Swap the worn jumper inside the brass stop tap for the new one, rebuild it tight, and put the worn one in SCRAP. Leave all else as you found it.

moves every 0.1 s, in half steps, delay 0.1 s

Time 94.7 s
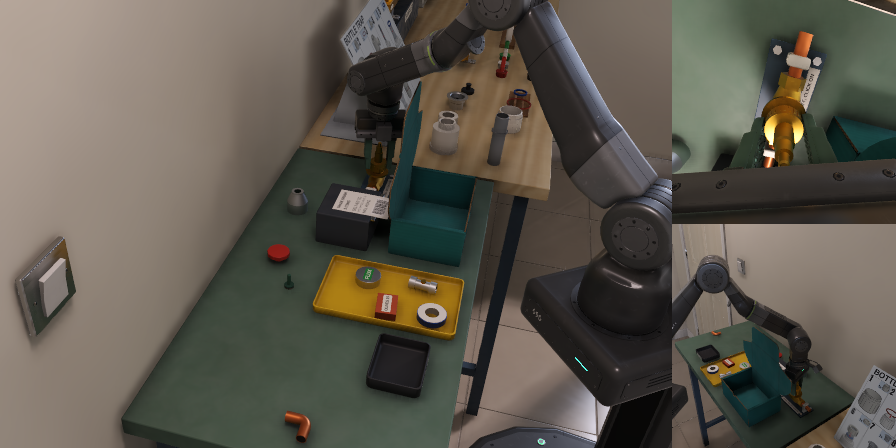C536 R536711598500600500600500500036e577593539

R502498498500594500500
R502498498500596500500
R502498498500596500500
R502498498500596500500
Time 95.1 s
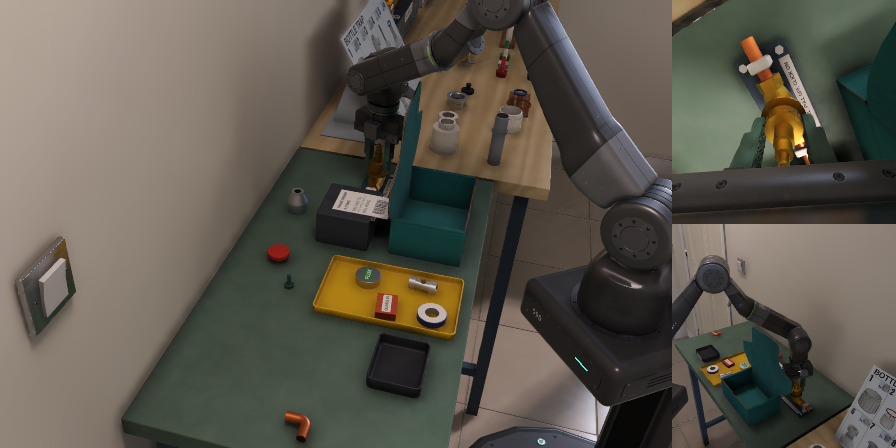C536 R536711598500600500575500434036e577593539

R502498498500596500500
R502498498500596500500
R502498498500596500500
R502498498500596500500
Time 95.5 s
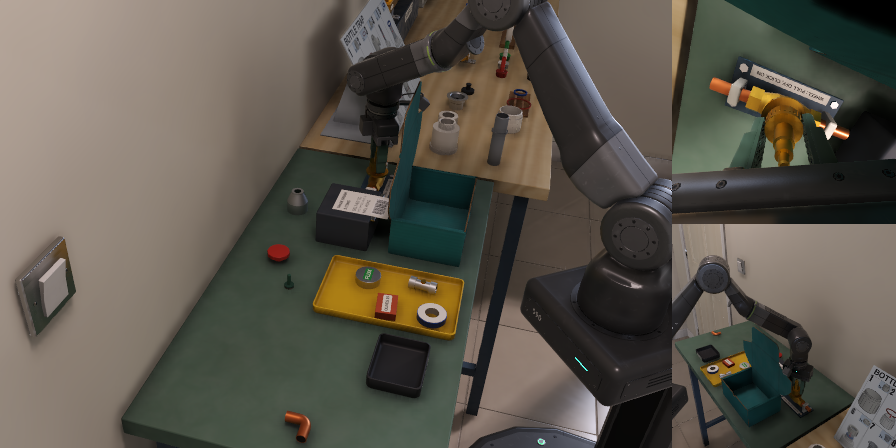C536 R536711598500600500513500401036e577593539

R502498498500590500510
R502498498500562500500
R502498498500534500500
hold
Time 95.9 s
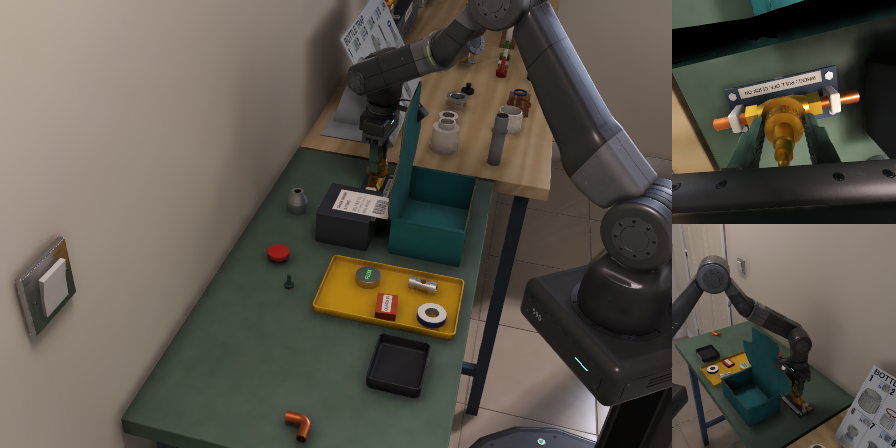C536 R536711598500600500459500409046e577593539

hold
hold
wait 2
R502498498500460500500
R502498498500420500500
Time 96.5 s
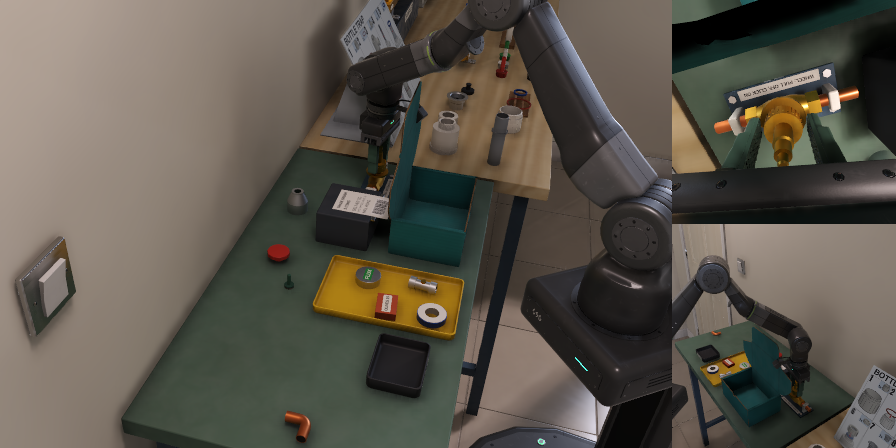C536 R536711598500600500456500410046e577593539

R502498500500406502500
R502498500500406502500
R502498500500404500500
R502498498500404500500
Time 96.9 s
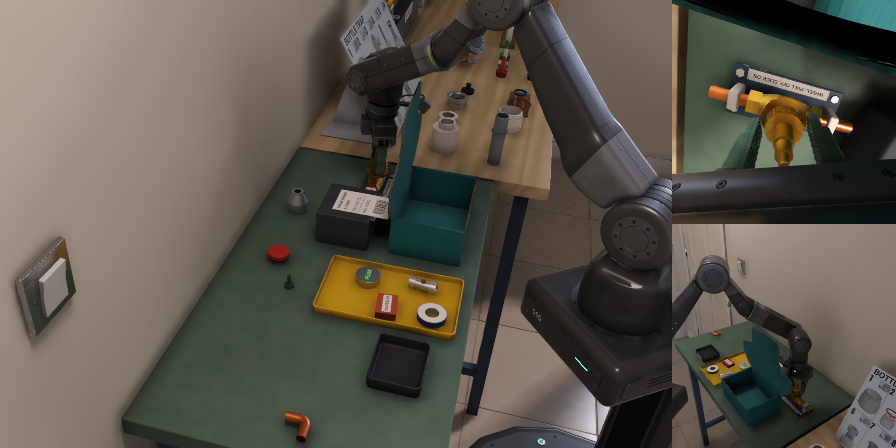C536 R536711598500600500519500402046e577593539

R502500498500404500500
R502498498500404500500
R502498498500406500500
R502498500500406500500
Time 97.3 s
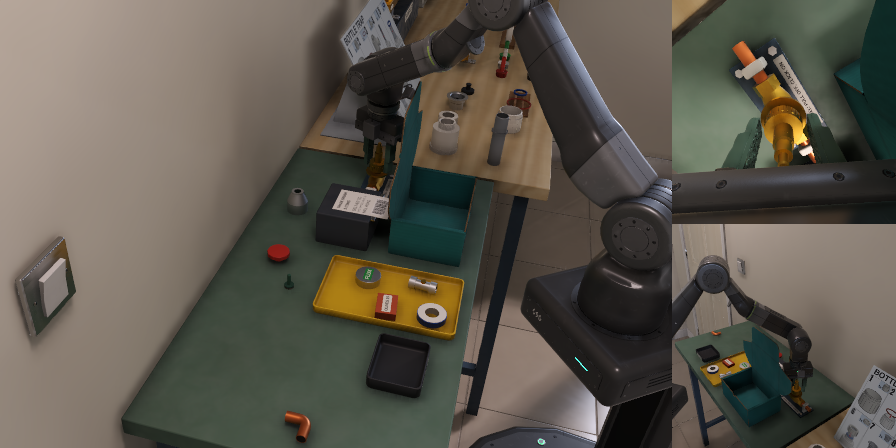C536 R536711598500600500579500439046e577593539

R502498500500404500500
R502498498500410500460
R500498498500436500460
R500498498500466500460
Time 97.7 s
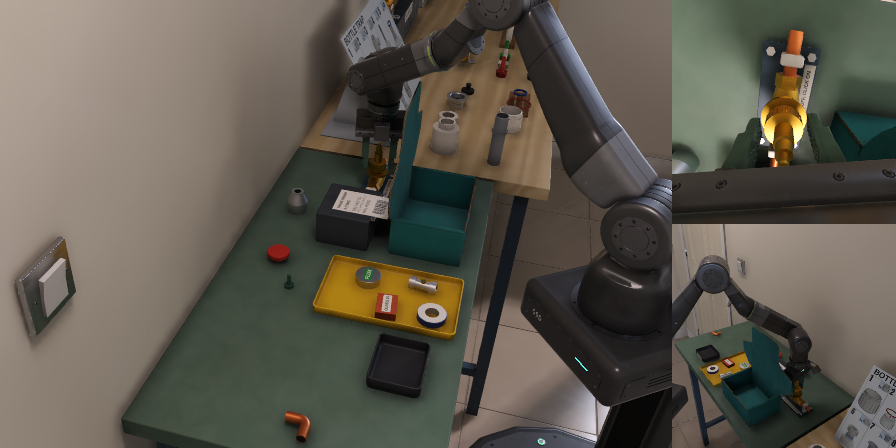C536 R536711598500600500600500505046e577593539

R500500500500488502463
hold
R500500500500500500500
hold
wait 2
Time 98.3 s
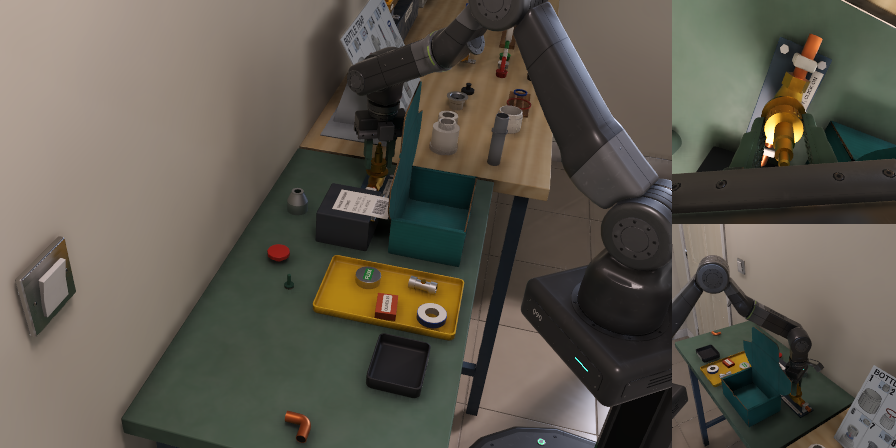C536 R536711598500600500598500520036e577593539

R500500500500540500500
R500500500500580500500
R502500500500596500500
R502500500500598500500
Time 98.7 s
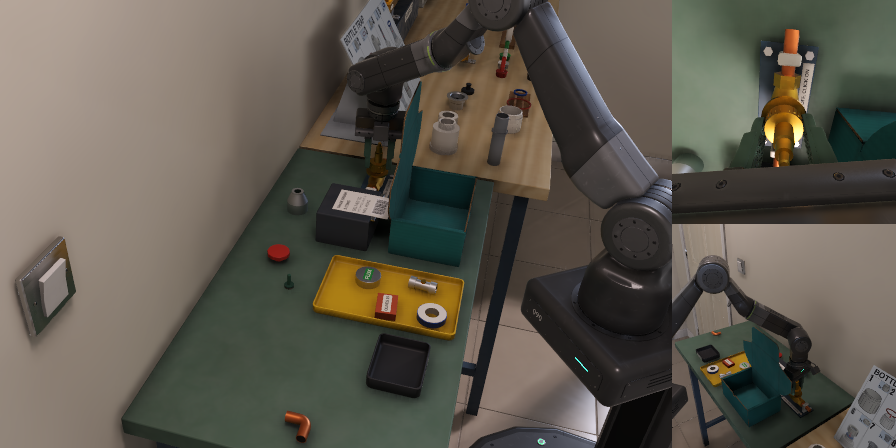C536 R536711598500600500599500483036e577593539

R502500500500598500500
R502500500500596500500
R502500500500596500500
R502500498500596500500
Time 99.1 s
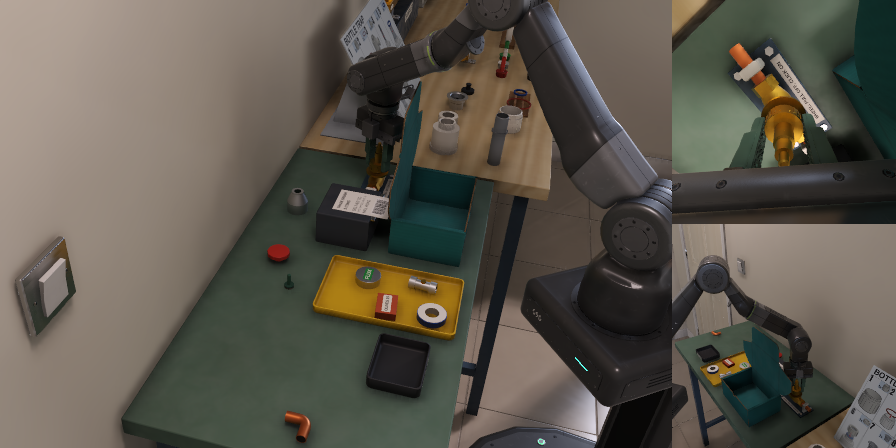C536 R536711598500600500562500422036e577593539

R502500498500596500500
R502500498500596500500
R502500498500596500500
R503498497500590500510
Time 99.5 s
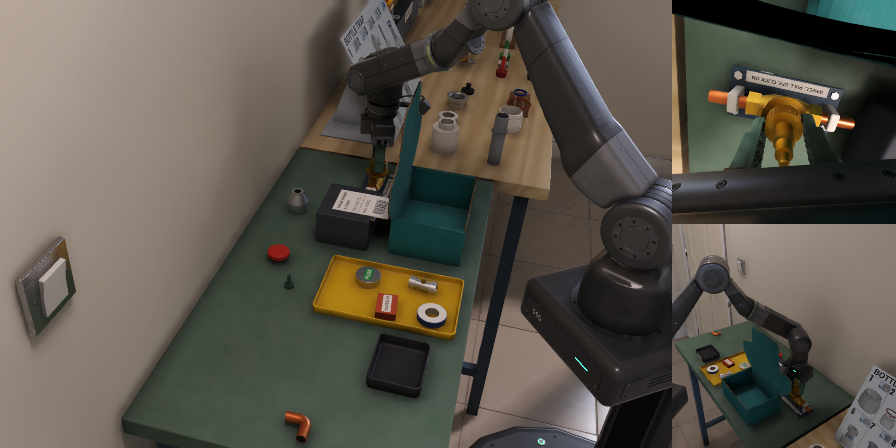C536 R536711598500600500495500400036e577593539

R503498497500564500500
R503498497500534500500
hold
R502498500500502500500
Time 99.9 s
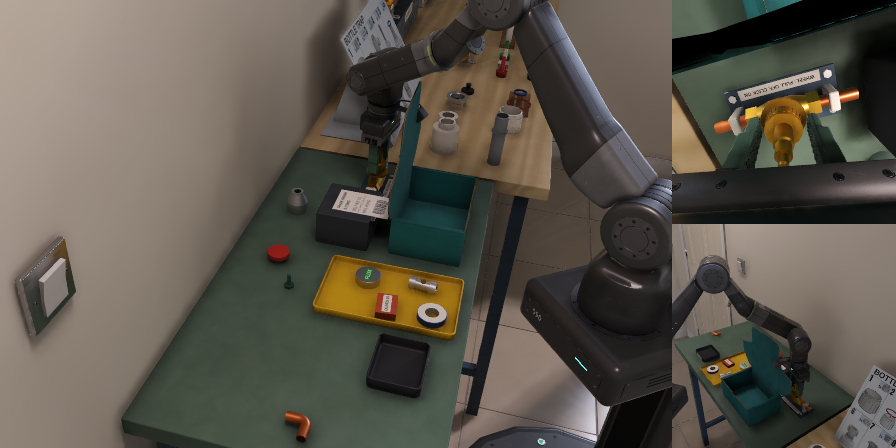C536 R536711598500600500456500410046e577593539

hold
hold
R500498498
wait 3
R502498498500460500500
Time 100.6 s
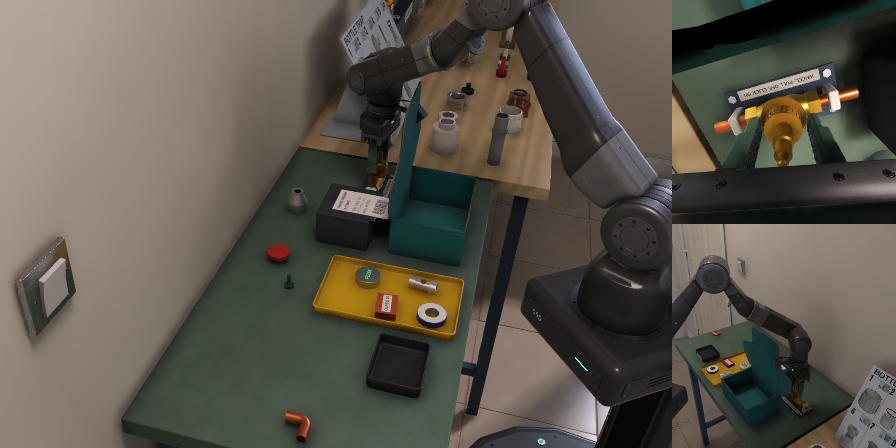C536 R536711598500600500456500410046e577593539

R502498498500420500500
R502498500500406500500
R502500500500406500500
R502500500500404500500
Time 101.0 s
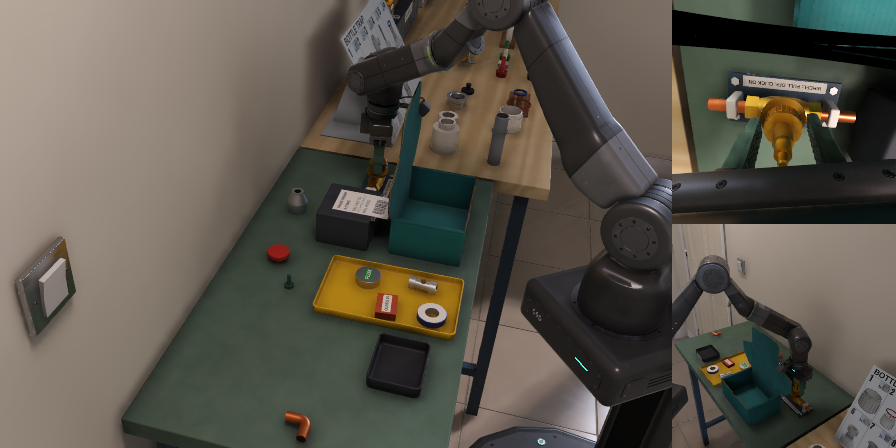C536 R536711598500600500501500400046e577593539

R502498498500404500500
R502498498500404502500
R502498498500404502500
R502498500500406500500
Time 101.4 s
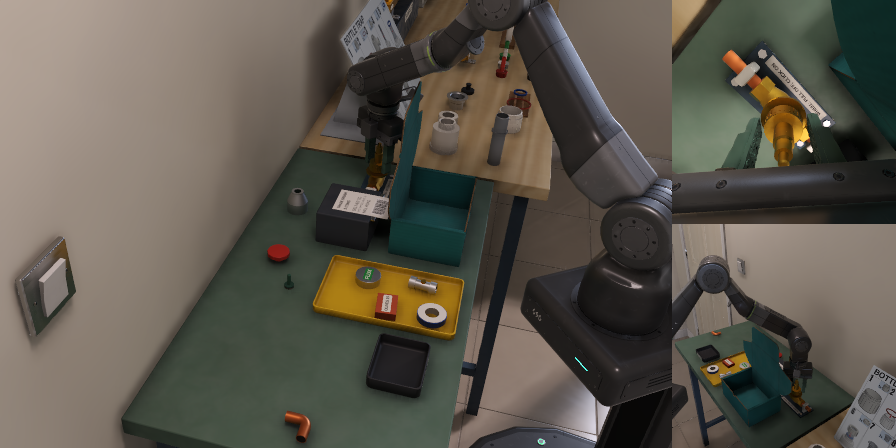C536 R536711598500600500567500426046e577593539

R502498500500406500500
R502500498500404500500
R502498498500410500460
R502498498500436500460
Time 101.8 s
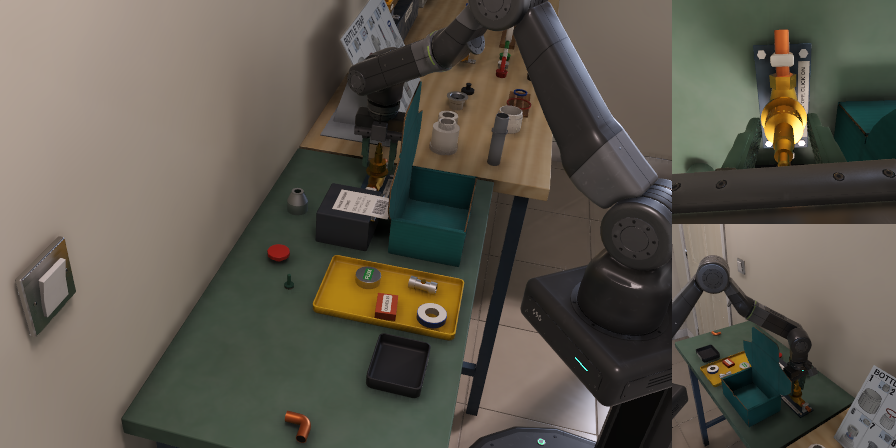C536 R536711598500600500599500488046e577593539

R502498500500466500460
hold
R500498500500498500490
R500498500500500500490
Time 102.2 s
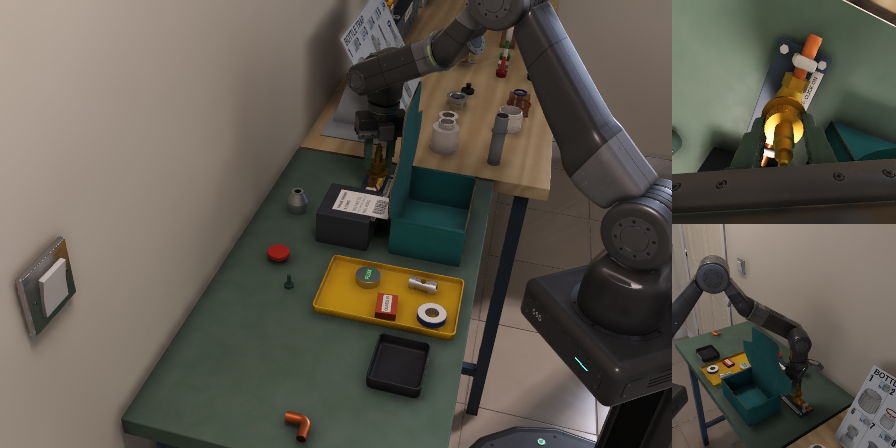C536 R536711598500600500598500520036e577593539

R500498500500500500490
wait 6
R500500500502540500500
R500500500500580500500
R502500500500594500500
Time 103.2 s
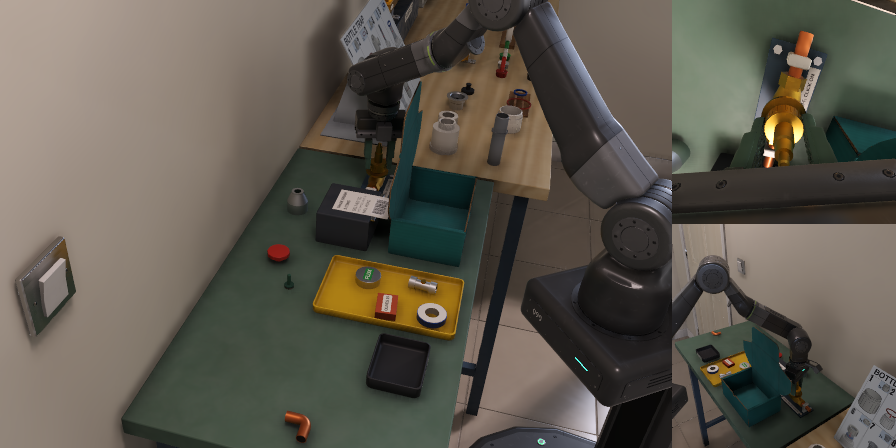C536 R536711598500600500600500500036e577593539

R502500500500596500500
R502500500500598500500
R502500500500596500500
R502500498500596500500
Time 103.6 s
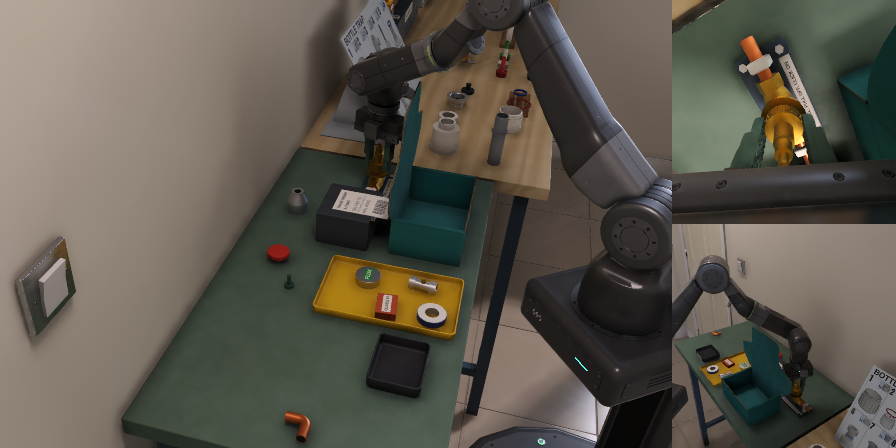C536 R536711598500600500575500434036e577593539

R502498498500596500500
R502498498500596500500
R502498498500596500500
R502498498500596500500
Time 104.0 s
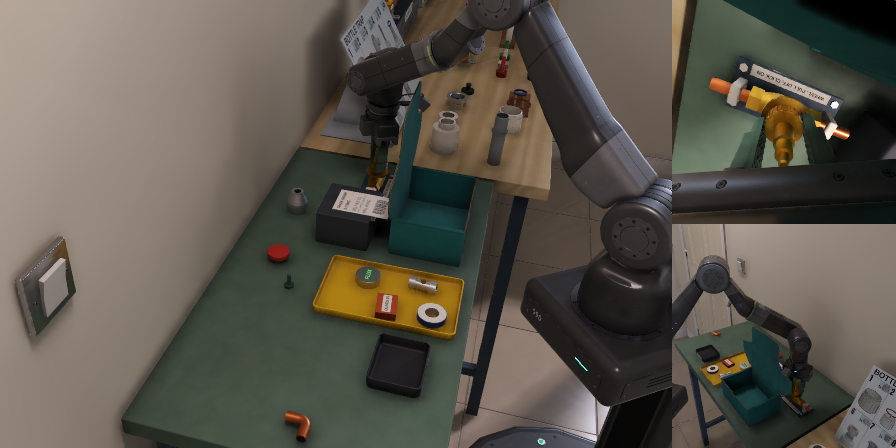C536 R536711598500600500513500401036e577593539

R502498498500590500510
R503498497500562500500
R503498497500532500500
R503498497500514500500
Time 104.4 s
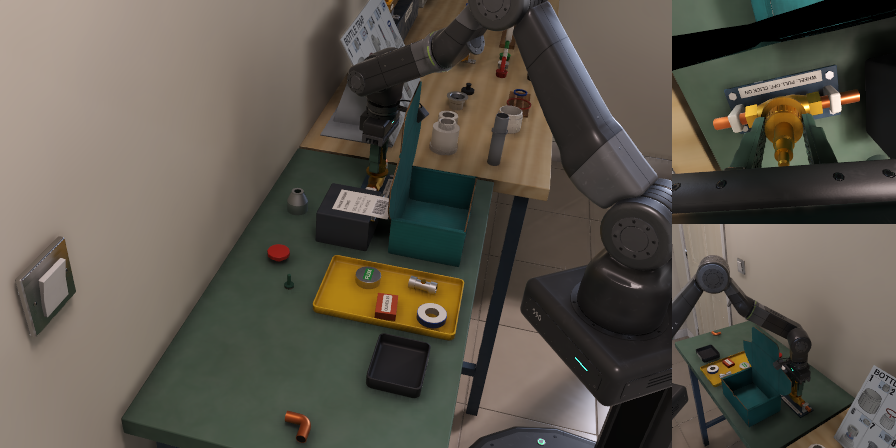C536 R536711598500600500459500409036e577593539

hold
hold
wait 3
R500500498500460500500
R500500498500420500500
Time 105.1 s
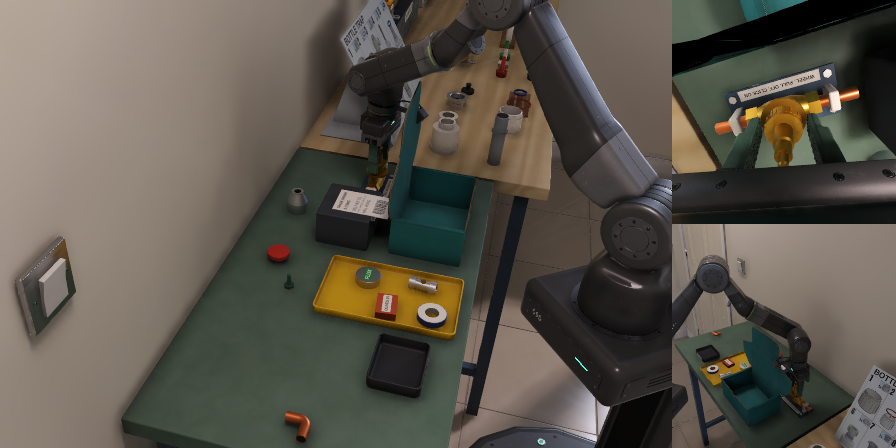C536 R536711598500600500455500410046e577593539

R502498500500406500500
R502498500500404500500
R502498498500404500500
R502498498500404500500
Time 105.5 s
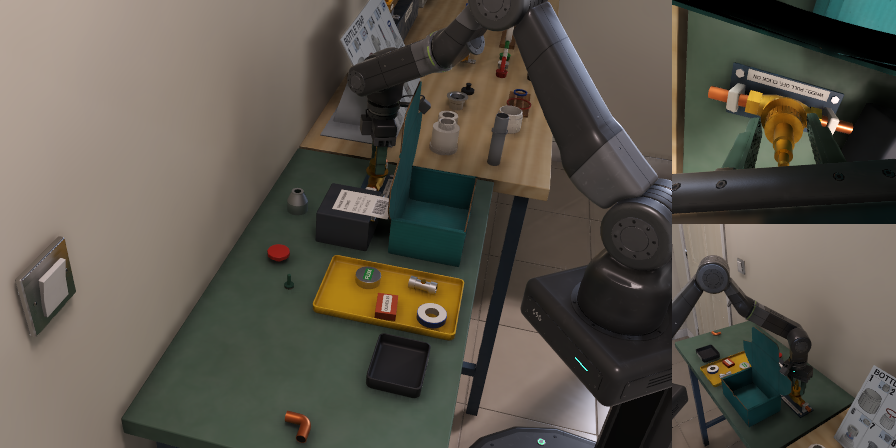C536 R536711598500600500519500402046e577593539

R502498500500404500500
R502498500500404500500
R502498498500406500500
R502498498500406500500
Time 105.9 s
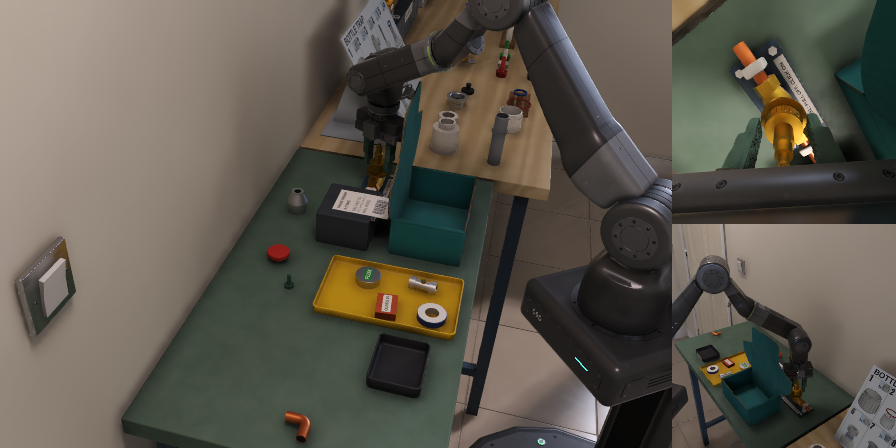C536 R536711598500600500579500439046e577593539

R502500498500404500500
R500500500500410500460
R500498500500436500460
R502498498500466500460
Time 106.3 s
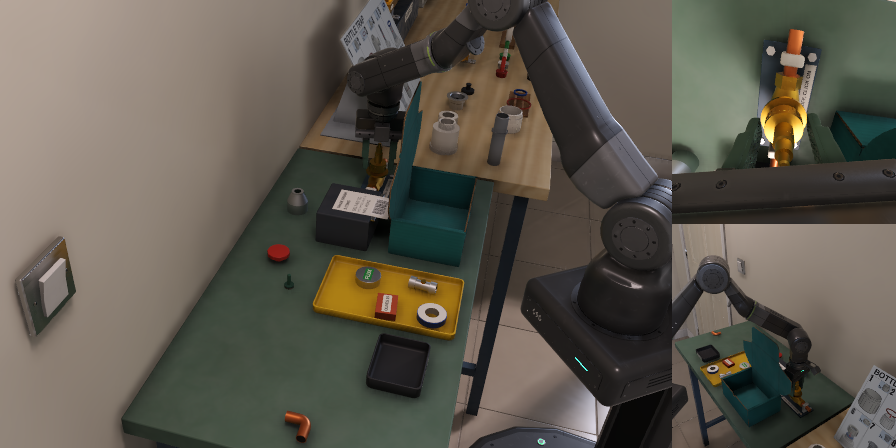C536 R536711598500600500600500505046e577593539

R502498498500488500460
hold
hold
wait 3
R502498498500540500500
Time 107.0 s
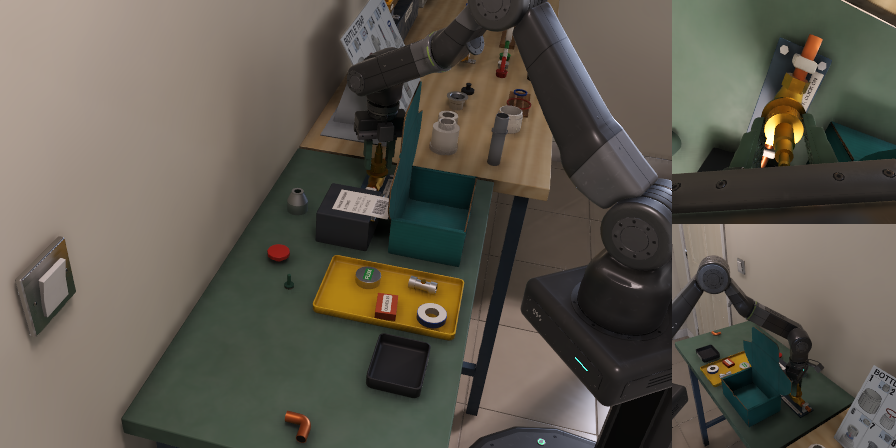C536 R536711598500600500598500520036e577593539

R502498498500580500500
R502498498500594500500
R502498498500594500500
R502498498500596500500
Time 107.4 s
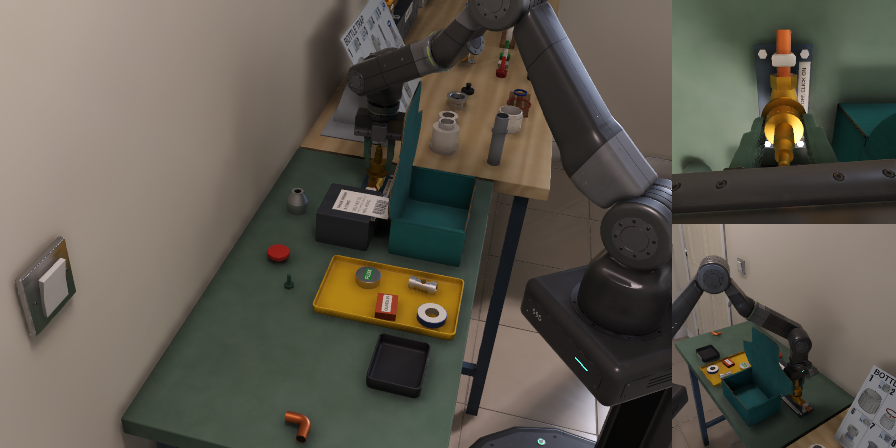C536 R536711598500600500596500473036e577593539

R502498498500596500500
R502498498500596500500
R502498498500596500500
R502498498500596500500
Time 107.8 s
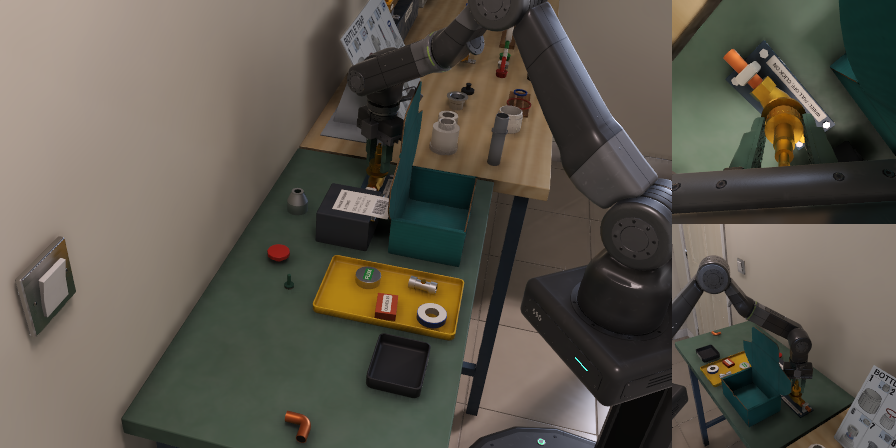C536 R536711598500600500555500416036e577593539

R502498498500596500500
R502498498500596500500
R502498498500590500510
R502498498500562500500
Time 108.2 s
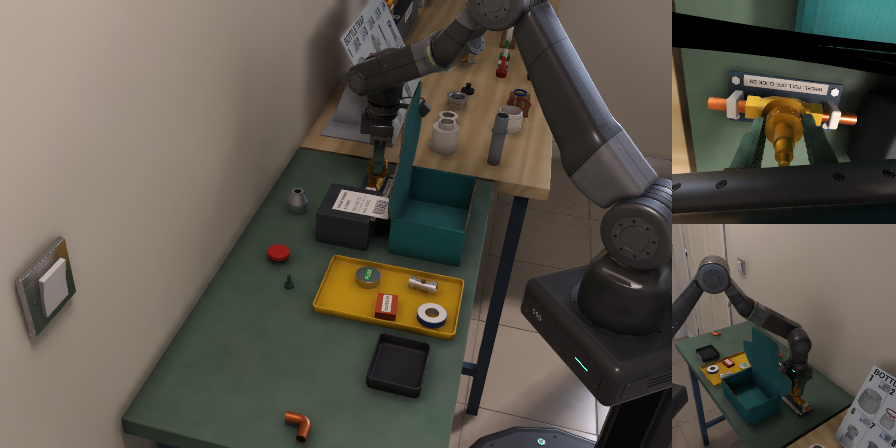C536 R536711598500600500486500401036e577593539

R502498498500532500500
R502498498500514500500
hold
hold
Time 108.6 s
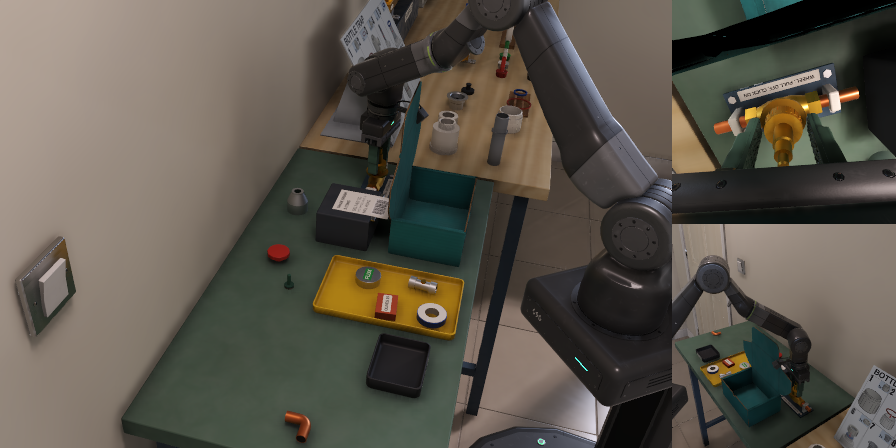C536 R536711598500600500455500410046e577593539

hold
hold
R502500498500460500500
R502500498500420500500
R502498500500404500500
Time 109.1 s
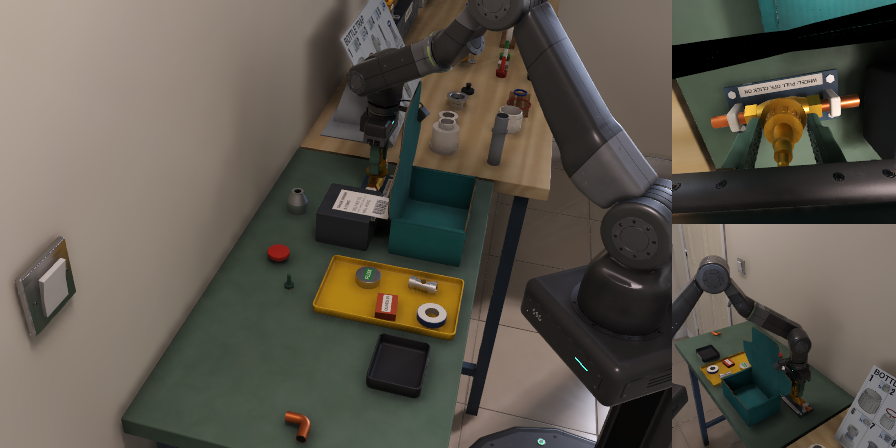C536 R536711598500600500474500403046e577593539

R502498500500404500500
R502498498500404500500
R500498498500404500500
R500498500500406500500
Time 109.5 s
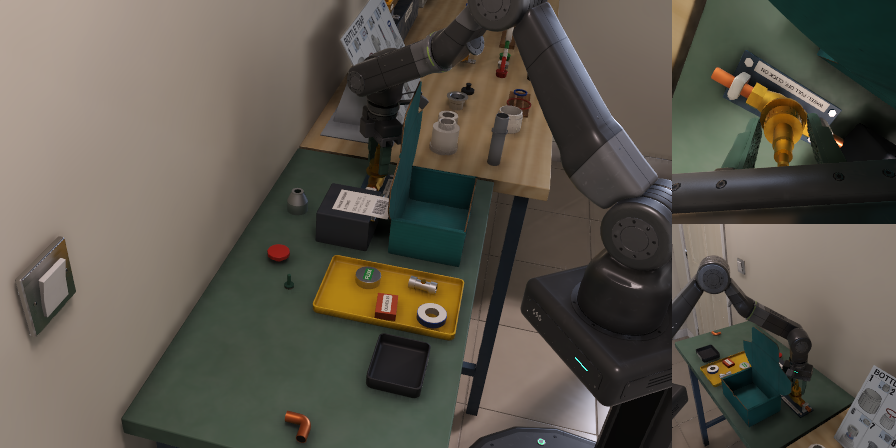C536 R536711598500600500545500411046e577593539

R502498500500406500500
R502498498500404502500
R502498498500404502500
R502498500500404500500
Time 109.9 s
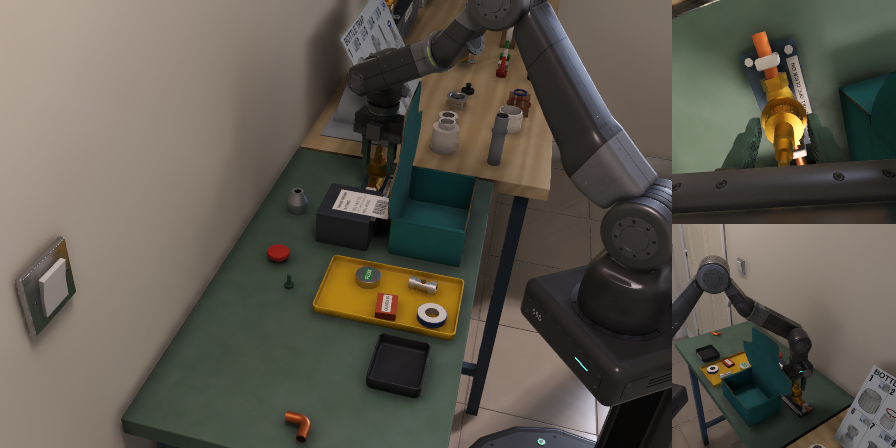C536 R536711598500600500593500462046e577593539

R502498500500410500460
R502500498500438500460
R502498498500468500460
R502498498500486500500
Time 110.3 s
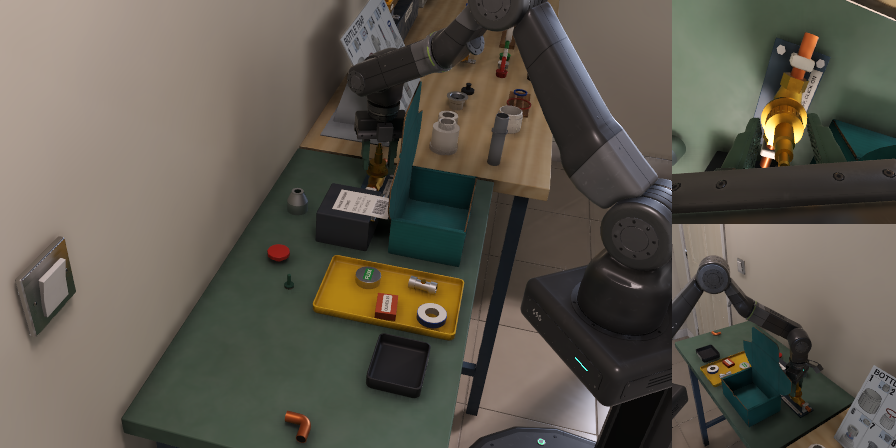C536 R536711598500600500599500517046e577593539

R502498500500496500460
R502498498500500500490
R502498498500500500490
R502498498500500500490
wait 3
R502498500500540500500
R502498500500580500500
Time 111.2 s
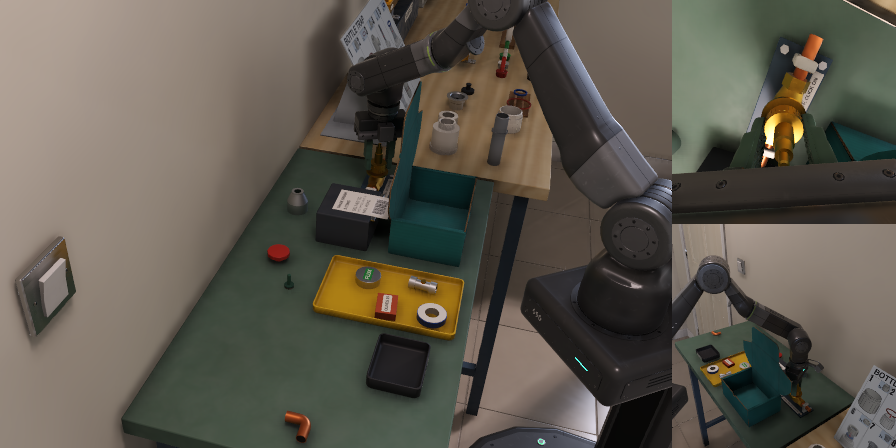C536 R536711598500600500598500520036e577593539

R502498500502596500500
R502498498500596500500
R502498498500596500500
R502498498500596500500
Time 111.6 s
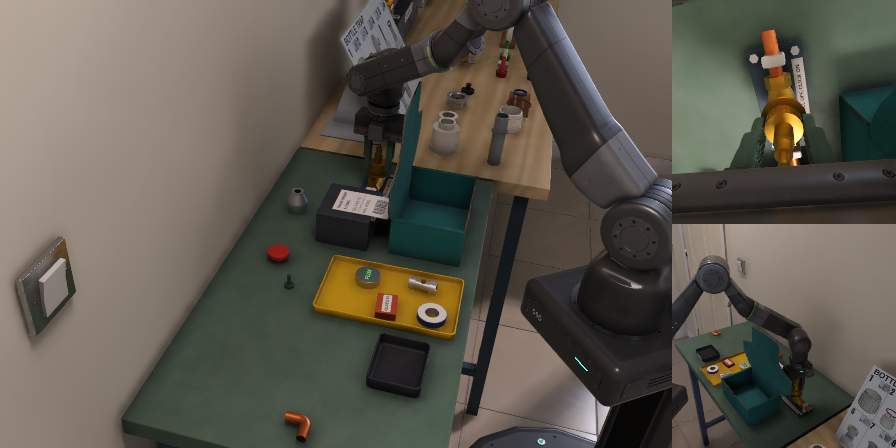C536 R536711598500600500590500456036e577593539

R502498498500596500500
R502498498500594500500
R502498498500594500500
R502498498500596500500
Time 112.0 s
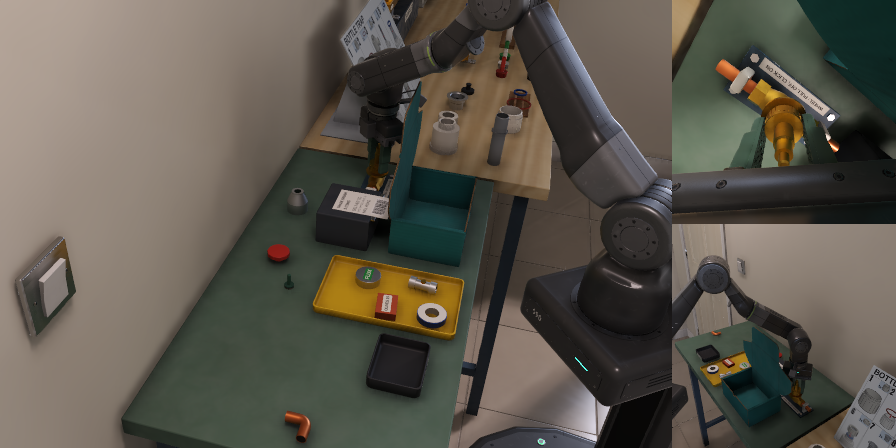C536 R536711598500600500539500408036e577593539

R502498498500596500500
R502498498500590500510
R502498498500564500500
R502498498500534500500
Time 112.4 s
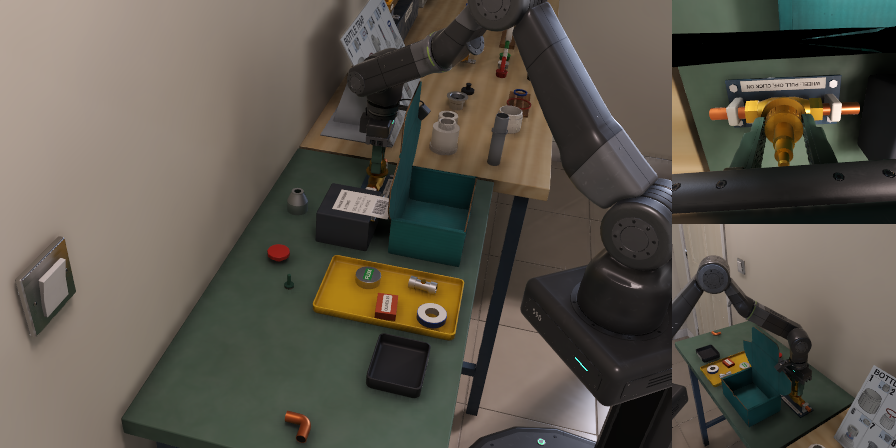C536 R536711598500600500470500405036e577593539

R502498498500514500500
hold
hold
hold
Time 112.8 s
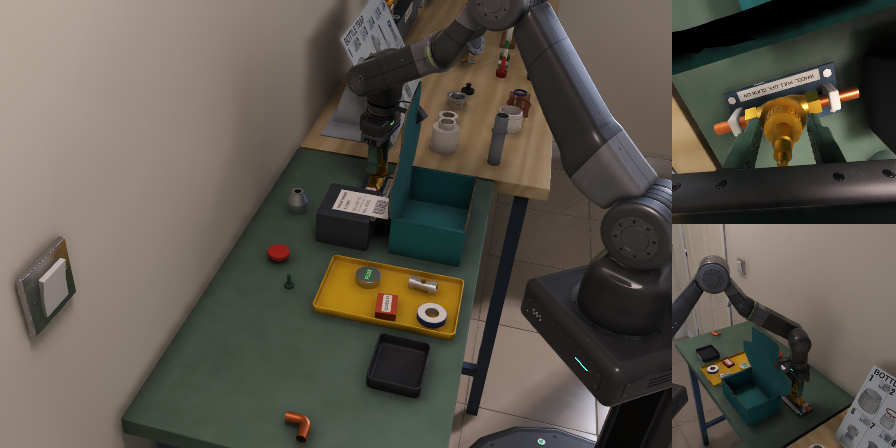C536 R536711598500600500455500411046e577593539

hold
R502500498500460500500
R502500498500420500500
R502498500500404500500
R502498500500404500500
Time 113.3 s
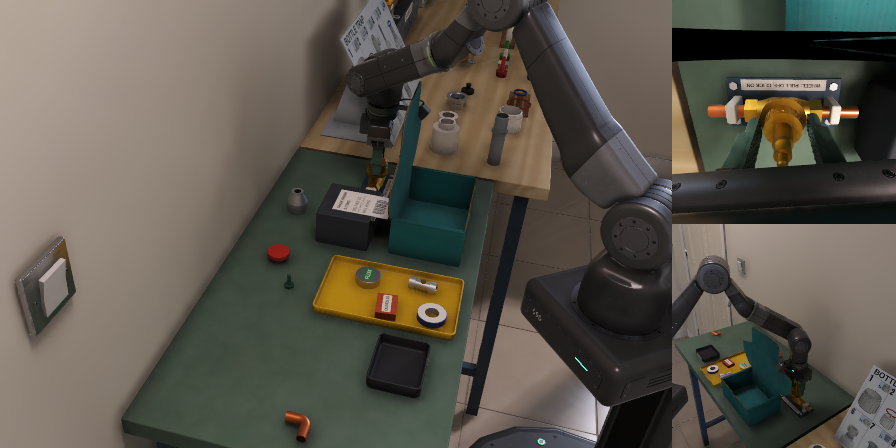C536 R536711598500600500492500400046e577594539

R502498498500404500500
R502498498500404500500
R502498498500404500500
R502498500500406500500
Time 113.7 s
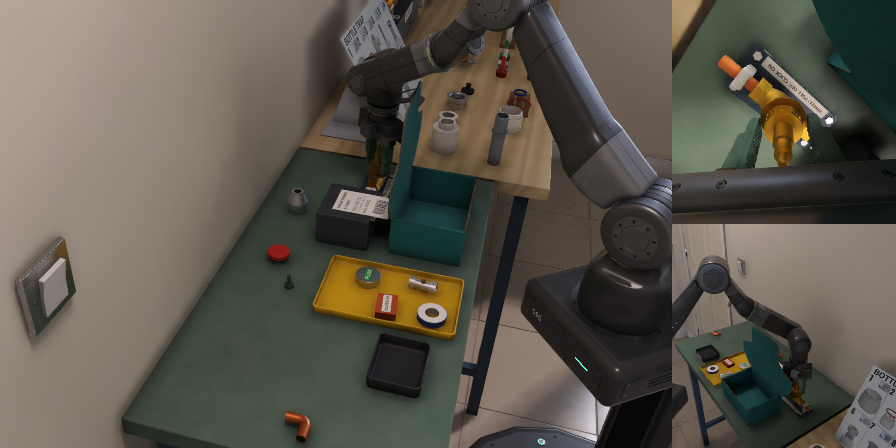C536 R536711598500600500560500420046e577593539

R502498500500406500500
R502498500500404500500
R502498498500404500500
R502498498500410500460
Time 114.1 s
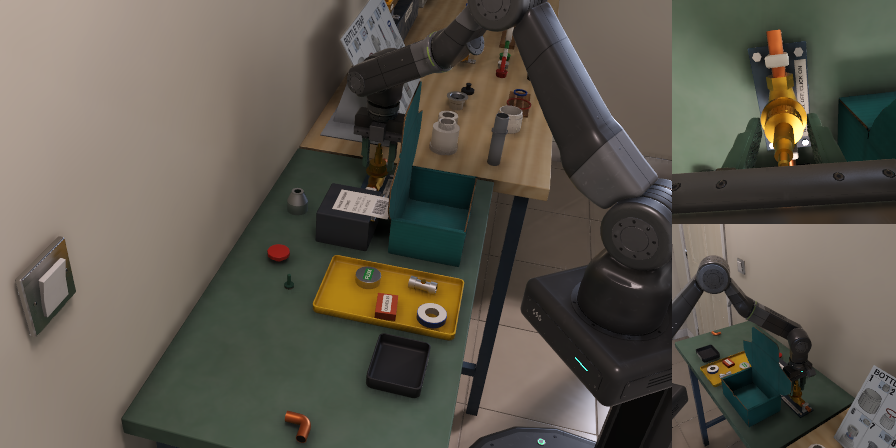C536 R536711598500600500598500480046e577593539

R502500498500436500460
R502500500500466500460
hold
R500498498500498500500
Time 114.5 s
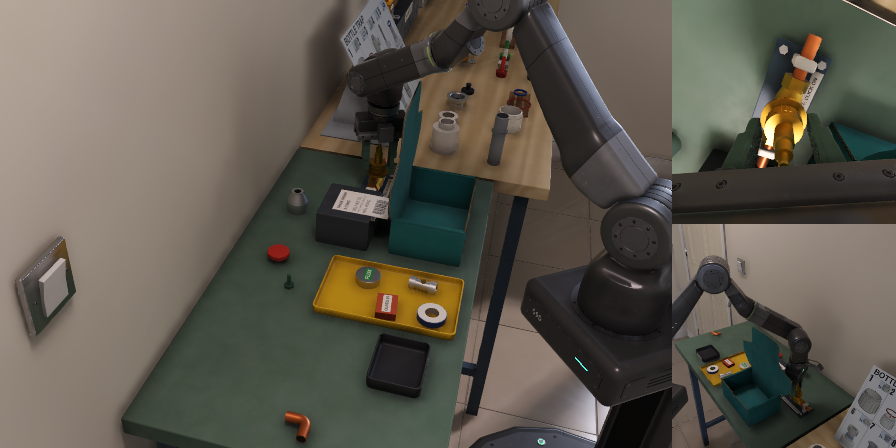C536 R536711598500600500598500520046e577594539

hold
R502498498500500500460
hold
hold
R502498498500540500500
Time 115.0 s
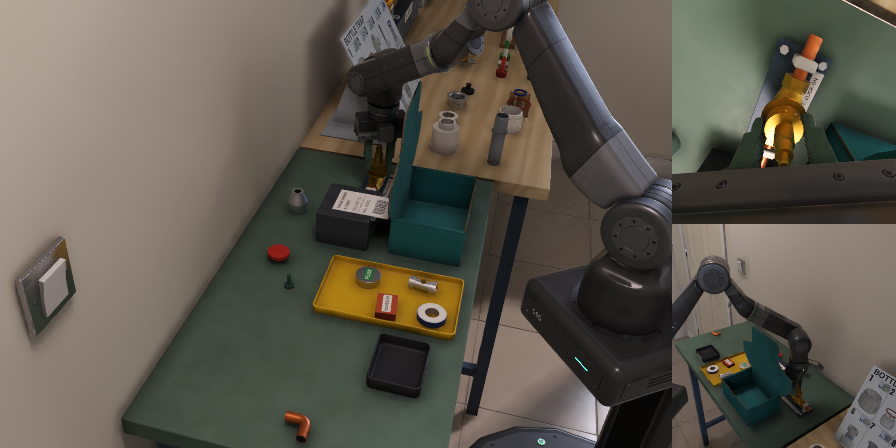C536 R536711598500600500598500520036e577594539

R502498498500580500500
R502498498500594500500
R502498498500596500500
R502498498500596500500
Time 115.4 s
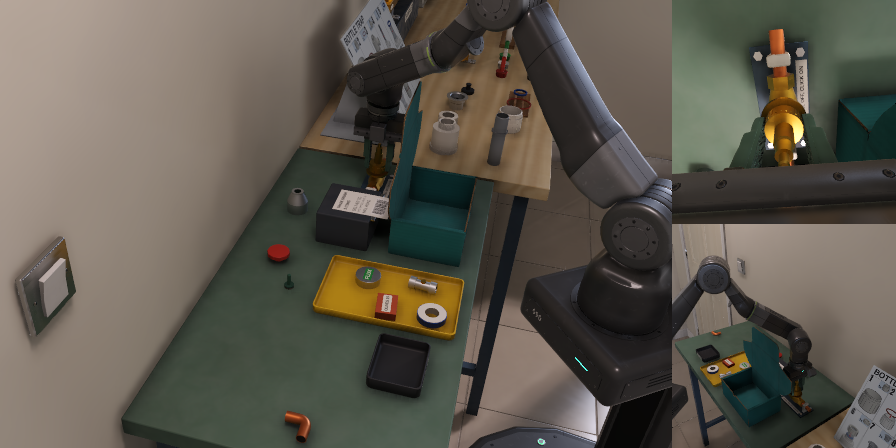C536 R536711598500600500594500465036e577594539

R502498498500596500500
R502498498500596500500
R502498498500590500500
R502498498500568500500
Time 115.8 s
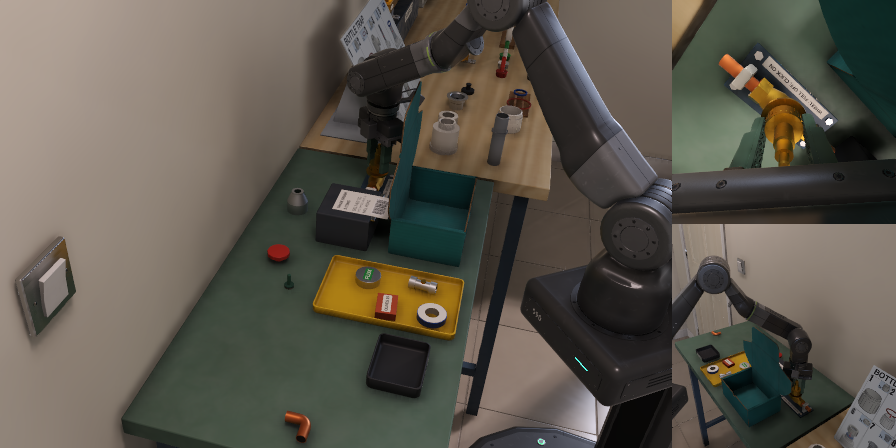C536 R536711598500600500547500412036e577594539

R502498498500546500500
R502498498500534500500
R502498498500532500500
R502498498500532500500
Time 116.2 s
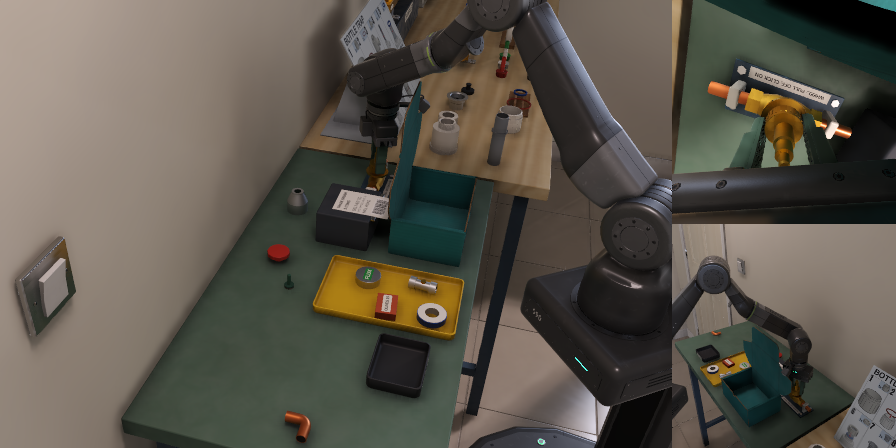C536 R536711598500600500514500401036e577594539

R502498498500532500500
R502498498500530500500
R502498498500530500500
R502498498500532500500
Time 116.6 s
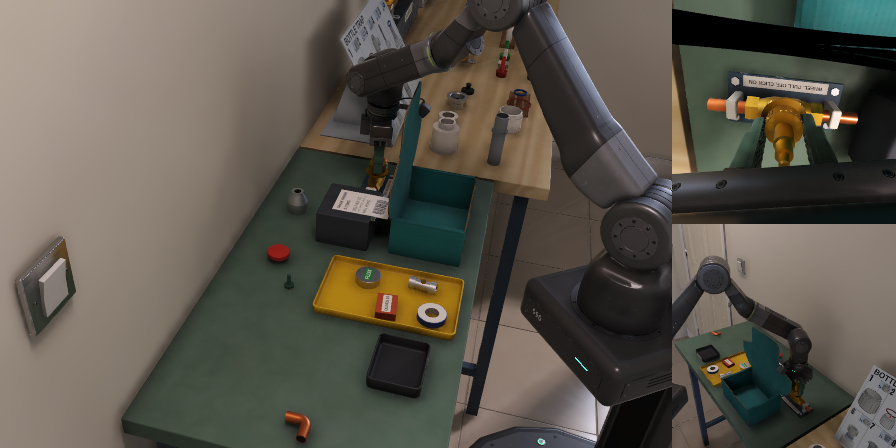C536 R536711598500600500490500400036e577594539

R502498498500532500500
R502498498500532500500
R502498498500530500510
R502498498500526500500
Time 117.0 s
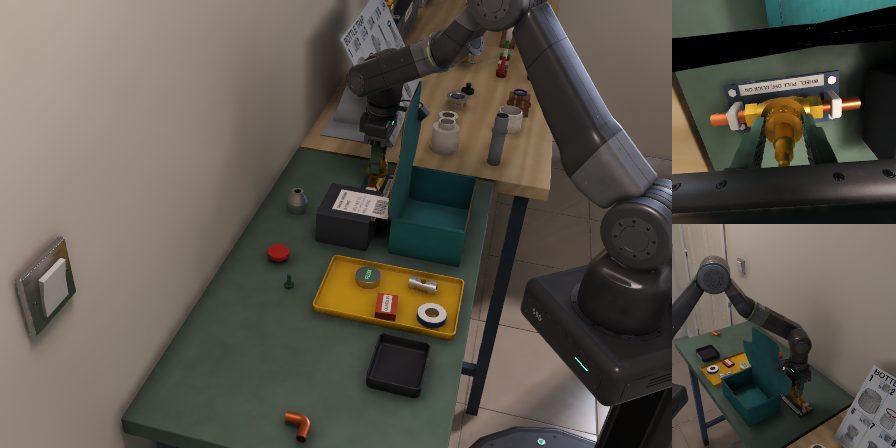C536 R536712598500600500467500406036e577594539

R502498498500520500500
R502498498500510500500
hold
hold
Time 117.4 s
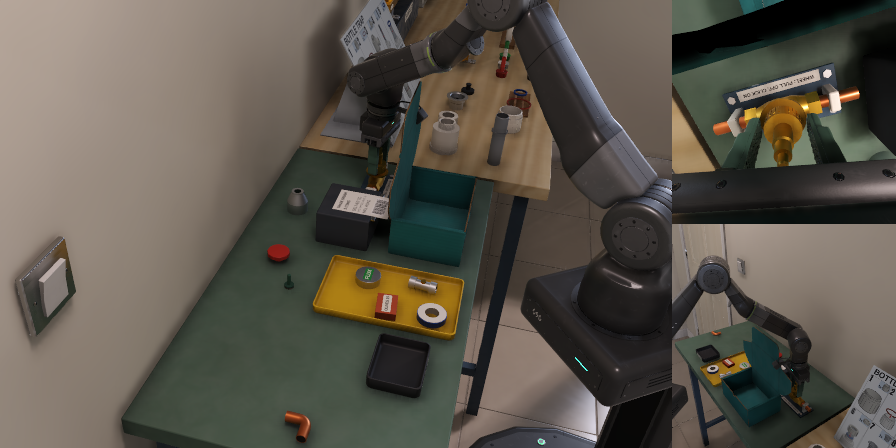C536 R536711598500600500456500410046e577594539

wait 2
R502498498500460500500
R502498498500420500500
R502498500500406500500
R502498500500406500500
